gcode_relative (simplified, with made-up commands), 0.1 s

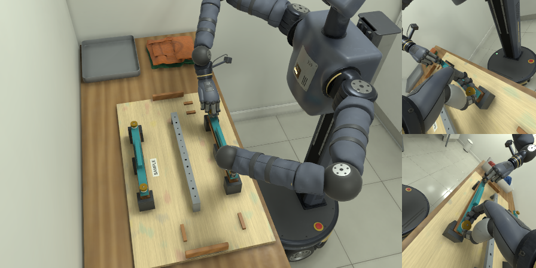R 423 -84 118, 0 1 -100, -6 100 1, 20, tips 15 29 125, 23 64 125, 6 63 125, -10 40 66, -21 39 60. L 424 212 118, 0 0 -100, 45 90 0, 17, tips 17 -30 124, 25 -62 125, 4 -62 126, -10 -43 56, -22 -42 51. Base. Camera 721 911 1143, -16 -65 -75, -97 23 1

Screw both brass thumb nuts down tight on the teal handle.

T1 G91 G1 X0.0 Y0.0 Z0.0 A0.0 B0.0 C0.0 S4.5
T2 G91 G1 X0.0 Y0.0 Z0.0 A0.0 B0.0 C0.0 S19.5
T2 M100 (thumb) 0.0 1.9 0.2
T2 M100 (index) 0.2 -1.8 0.0
T2 M100 (middle) 0.0 -1.2 0.1
